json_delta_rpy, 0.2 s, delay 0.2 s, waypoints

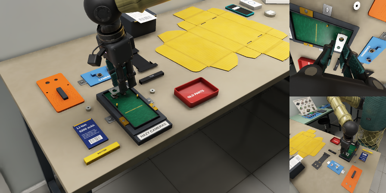R 789 70 60, 2 -18 -98, 99 13 0, 24. Base. Camera 205 328 536, 67 -37 -64, -48 -88 1

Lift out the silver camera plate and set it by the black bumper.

{"arm": {"position": {"x": 13.2, "y": -36.2, "z": 22.6}, "rotation": {"roll": 0.4, "pitch": 0.0, "yaw": -0.2}, "grip": 0.14}, "base": {"forward": -0.2, "left": 0.0, "turn_left": 0.0}}
